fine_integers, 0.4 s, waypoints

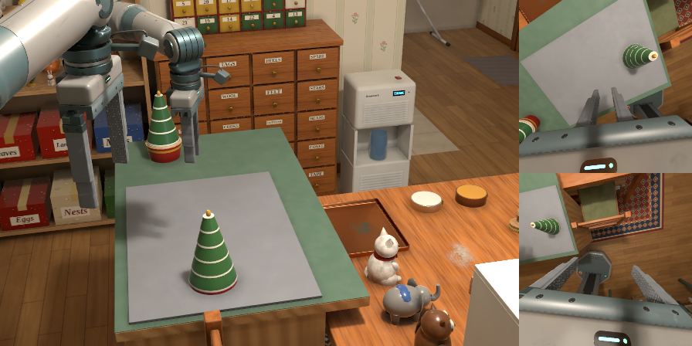R 511 -111 479, 0 0 -100, 0 -100 0, 128. L 502 416 256, -1 0 -100, 0 -100 0, 30. Base. Camera 874 -953 947, -14 87 -47, 99 14 -3
51087,-11064,47879,31391,-4,-32,12800,50247,41641,25553,-31368,-9,84,2951,0,0,0

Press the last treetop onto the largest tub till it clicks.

51096,-11099,47895,31388,-5,-52,12800,56305,28100,22440,-31426,-2,30,2951,-5,-8,-2
